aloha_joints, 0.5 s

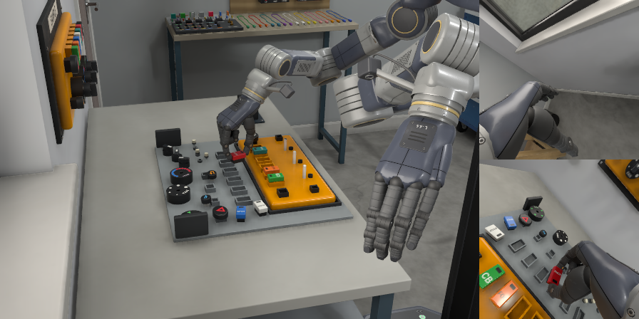R joints 46 55 -76 97 41 -71 24, 543 -144 85, 0 0 -100, 95 31 0, 19, tips 15 22 124, 15 67 125, 7 44 68, -10 40 60, -21 40 55. L joints -1 82 58 91 -58 -93 -35, 472 506 282, 0 0 -100, -73 -68 0, 96, tips 15 12 123, 21 -106 124, 4 -106 125, -13 -107 122, -28 -104 102. Torso joints 608. Base. Camera 785 1051 673, -18 -88 -45, -98 21 -1
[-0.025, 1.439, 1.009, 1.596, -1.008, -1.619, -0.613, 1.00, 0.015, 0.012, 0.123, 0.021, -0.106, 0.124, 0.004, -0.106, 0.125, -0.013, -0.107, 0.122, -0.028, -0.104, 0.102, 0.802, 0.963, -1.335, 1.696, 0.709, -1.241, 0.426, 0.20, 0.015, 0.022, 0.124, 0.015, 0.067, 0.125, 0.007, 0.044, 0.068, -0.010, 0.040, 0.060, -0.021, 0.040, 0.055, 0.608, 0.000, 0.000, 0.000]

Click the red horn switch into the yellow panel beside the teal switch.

[-0.025, 1.439, 1.009, 1.595, -1.008, -1.619, -0.613, 1.00, 0.015, 0.012, 0.123, 0.021, -0.106, 0.124, 0.004, -0.106, 0.125, -0.013, -0.107, 0.122, -0.028, -0.104, 0.102, 0.904, 1.055, -1.282, 1.517, 1.362, -1.239, -0.575, 0.05, 0.016, 0.038, 0.120, 0.017, 0.049, 0.120, 0.007, 0.044, 0.064, -0.010, 0.041, 0.057, -0.021, 0.041, 0.053, 0.608, 0.000, 0.000, 0.000]
